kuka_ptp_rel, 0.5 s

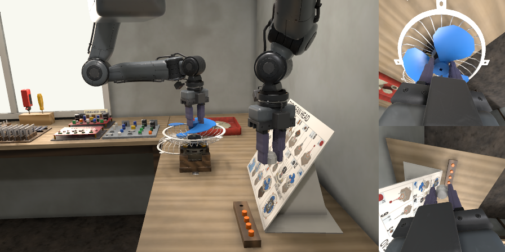R joints 77 76 -123 125 -52 -27 -139, 250 -360 207, -1 0 -100, -100 2 1, 30. L joints -25 4 -18 122 -30 -98 -29, 248 118 182, 0 1 -100, -97 -23 0, 38. Torso joints 595. Base. Camera -157 -940 473, 33 91 -26, 94 -35 -4

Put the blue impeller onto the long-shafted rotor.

R: GRIP(0.4)
L: PTP_REL {A1 0.55, A2 1.32, A3 -0.71, A4 -1.98, A5 0.03, A6 2.08, A7 1.27}
L: GRIP(29.0)
